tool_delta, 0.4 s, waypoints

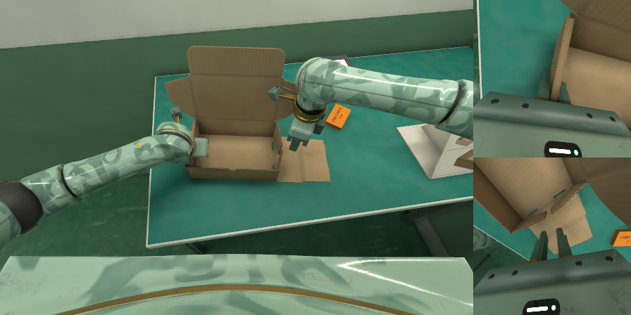R 157 495 326, 1 100 -1, 37 0 93, 18. L -129 569 350, 2 88 47, 100 0 -4, 9. Base. Camera 595, 0 87 49, 100 0 0

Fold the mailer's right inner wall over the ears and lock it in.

R453518510501500556491 L498500507499500499499 B500500500
